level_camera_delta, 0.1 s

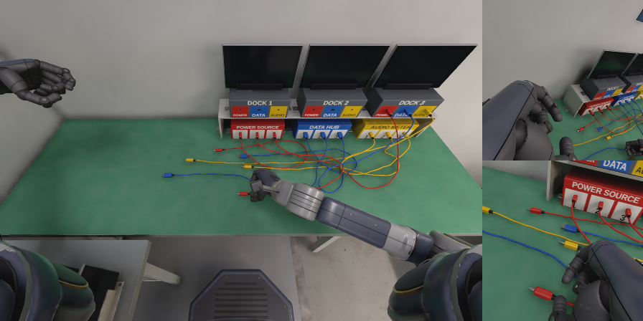R 33 580 298, -47 88 1, 2 0 100, 8, tips 17 30 107, 18 63 108, 6 43 74, -10 40 66, -22 39 59. L -384 269 373, 81 56 -16, -19 0 -98, 12, tips 18 -28 107, 17 -66 108, 6 -43 74, -10 -40 66, -21 -39 59. Base. Head 0 54. Camera 1408, 0 81 59, 100 0 0

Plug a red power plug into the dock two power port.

R484521500500499500501t500500500i500500500m500500500r500500500l500500500 L500500500t500500501i500500500m500500500r500500500l500500499 B500500500 E499499
